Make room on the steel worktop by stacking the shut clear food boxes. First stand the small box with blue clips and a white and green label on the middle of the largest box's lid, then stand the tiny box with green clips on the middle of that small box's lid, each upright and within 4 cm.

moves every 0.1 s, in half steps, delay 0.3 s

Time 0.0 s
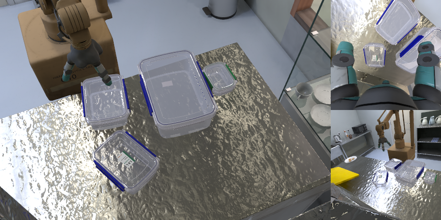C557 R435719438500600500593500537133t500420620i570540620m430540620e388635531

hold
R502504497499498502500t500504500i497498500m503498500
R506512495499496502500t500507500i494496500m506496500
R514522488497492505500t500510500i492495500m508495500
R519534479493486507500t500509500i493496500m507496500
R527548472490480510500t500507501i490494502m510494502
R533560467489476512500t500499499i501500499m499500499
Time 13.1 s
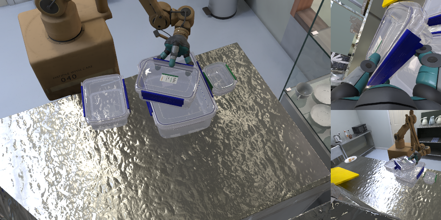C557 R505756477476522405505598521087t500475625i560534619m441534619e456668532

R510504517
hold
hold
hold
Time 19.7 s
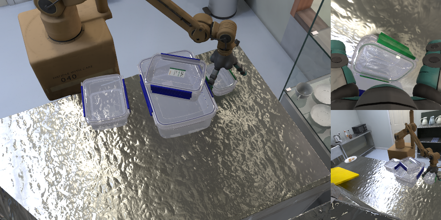C557 R555793494503600493538492408133t500409613i579546613m421545613e465686518

R496508499
R498502499
hold
hold
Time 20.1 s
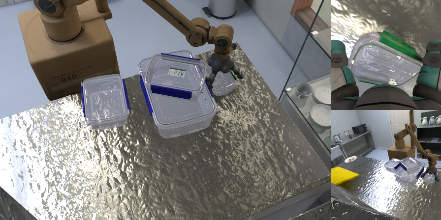C557 R553797493503600493538492408133t500409613i579546613m421545613e466687517

Rt500502501i498499501m501499501
Rt500505503i495497503m504498503
Rt500505503i495497503
Rt500505503i496498503m504498503
Rt500504503m504498503
Rt500503502i497499502m499500499
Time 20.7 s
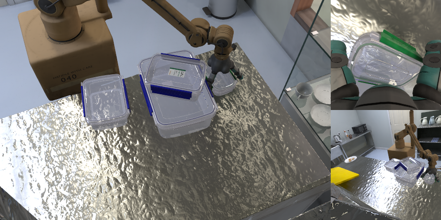C557 R553797493503600493538492408133t500412615i576544615m423545614e466688517

Rt500503502i497498502m499501499
Rt500498499i497498502
hold
Ri497498502
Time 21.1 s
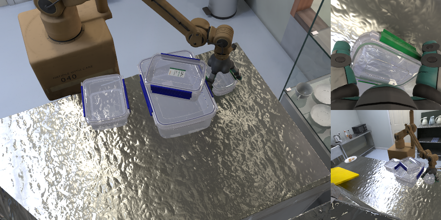C557 R553797493503600493538492408133t500416617i574542617m425543616e466688517

Ri494497501
Ri494496501
hold
Ri496498500
Ri496498500
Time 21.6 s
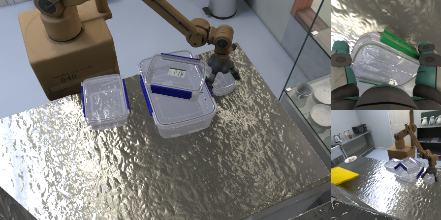C557 R553797493503600493538493408133t500414616i565538620m424544615e466688517

Ri496498500
Rt500511505i486492503m512493507
Rt500523509i471483502m527484511
Rt500533508i459476495m541477509
Rm540477508
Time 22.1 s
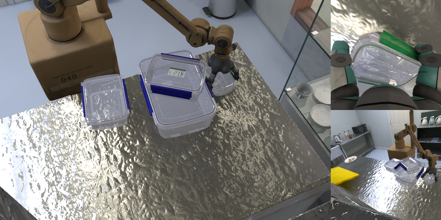C557 R553797493503600493538493408133t500414616i562536620m424544614e466688517

R500502500500500500500i460477493m540477507
Ri459477493m540478507
Ri458477493m541478507
Ri458477493m541478507
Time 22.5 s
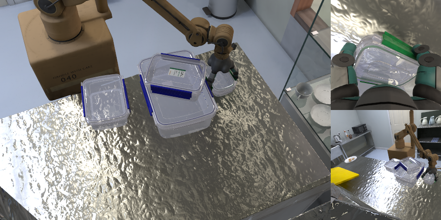C557 R553797493503600492537492408129t500427622i559534621m428542617e466687517

Ri458478493m541479507
Ri458478492m542479506
R500496500t500520503i457478492m542480506
R503486500i457479492m542480506
R504466501i457479492m542481506
R506444502i456479492m543481506
R507422505i456480492m543482506
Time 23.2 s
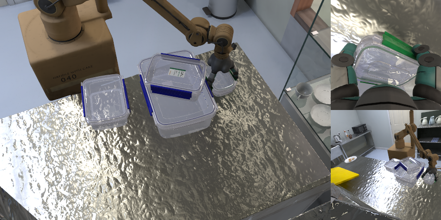C557 R553797493503600492537492408128t500428622i559534621m428541617e466687518

R509406504500498500500i456480492m543482506
R508394503500492500500t500519504i455480492m544482506
R502388501501488498500i455480492m544482506
R492386497501480498500i455480491m544482506
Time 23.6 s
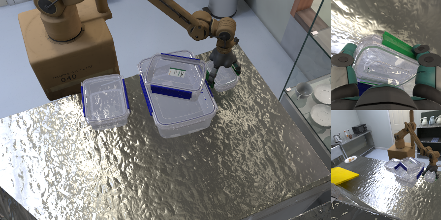C557 R555784493503600493538492408128t500428622i559534621m428541617e462679519

R484388491500472497500t500518504i454480491m545483506
R472396485498466499500i454480491m545483506
R457404477498464499500i454480491m545483506
R441416469498462499500i454480491m545483506
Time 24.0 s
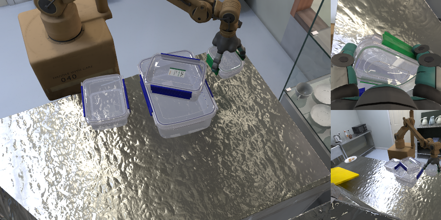C557 R555764493503600494545493411128t500427622i559534621m428541617e456671520

R429428462500462497500t500517504i453480491m545483506
R415444457498462499500i453480491m546483506
R407456455498462499500i454481491m546484506
R402472451498462499500t500517503i454481491m545484505
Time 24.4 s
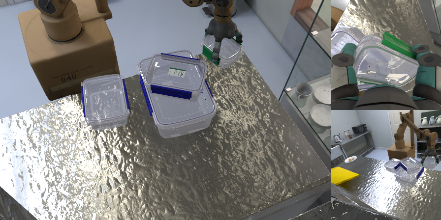C557 R547744489506600494566491426129t500427622i559534621m428541617e445658520

R401484450498464499500t500516503i454481491m545484505
R401496450498464499500i453481491m546484506
R407508452498466499500i454482492m544486506
R419518458497470500500i455482492m544486506
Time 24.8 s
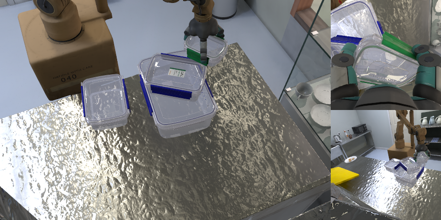C557 R526734478510599496586489450128t500427622i559534621m428541617e425645520

R435524467497478500500t500514504i454482492m545486506
R458524480499486502500i454482492m545486506
R475520487i454482492m545486506
R489510495500498500500t501514504i454482492m545487506
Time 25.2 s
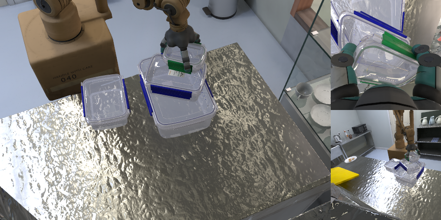C557 R509736470512599497594488469128t500427621i559534621m428541617e417642520

R497502498t501514503i453482491m545487505
Rt501513503i453482491m545487505
Rt501513503i453483491m545487505
Ri453483491m546487505
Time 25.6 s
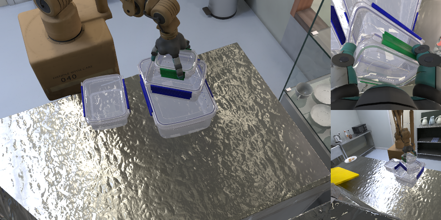C557 R503740467512599497596488476129t500426622i559534621m429541617e415641519

Rt501512503i453483491m546487505
R499504502t501512503i453483492m546488506
R499510504t501511503i453483492m546488506
R501518506t501511503i453483491m546488505
R500524507499500502500t501511503i453483491m546488505
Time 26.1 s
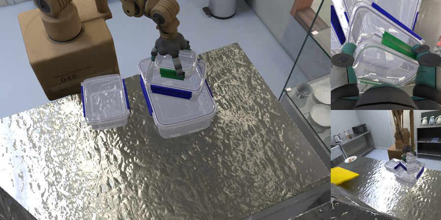C557 R503740467512599497596488476129t500426621i559534621m429541617e415641519

R501522506t501510503i453484492m546488506
R500516503t501510503i453484492m547488506
R500508500t501510503i453484492m547489506
Rt501510503i453484492m547489505
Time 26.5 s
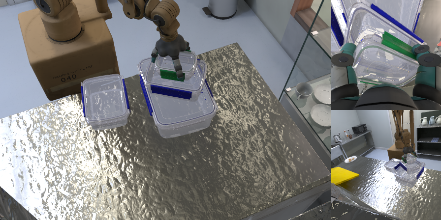C557 R503744468512599497596488476129t500426621i559534621m429541617e416642518

Rt501509502i452484491m547489505
Rt501509502i452484491m547489505
Rt501509503i453484492m547489505
Rt501504502i475489501m525493508
Rt500499500i499500500m500500501
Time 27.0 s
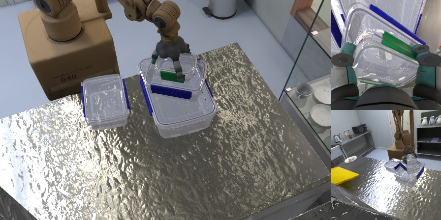C557 R503746468511599497596489476129t500426621i559534621m429541617e418642518

Ri500500501
R500502500m501500501
Rt500499501i500500501
Rt500499500m501499501
Rt500495498i503502501m499501500
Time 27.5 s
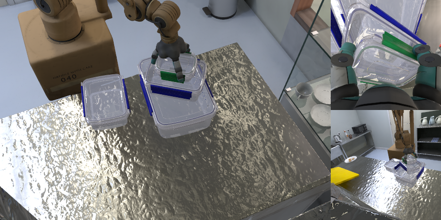C557 R503746468511599496596489476133t500424621i561535621m426543616e418642518

Rt500490494i512507495m497501498
Rt500487492i515509492
Rt500492496i511506494
Rt500499499i505503497m501500500
hold
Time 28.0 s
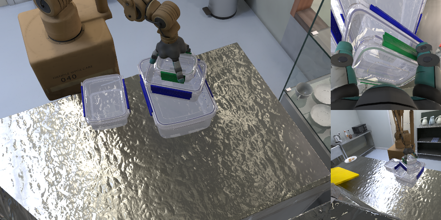C557 R503746468511599496596488476133t500416618i568539620m422545614e418642518

R499498502m500500499
R499492502m500500499
R496478502m500500498
R493460503m500500497
R484440509m500500499
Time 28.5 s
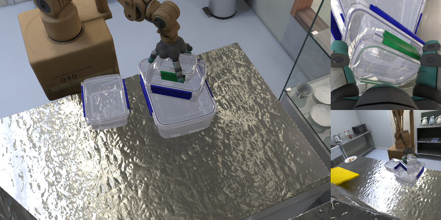C557 R503746468511599496596488476133t500413615i576544616m424544615e417642518

R477426516
R463420525
R448422532
R440432536
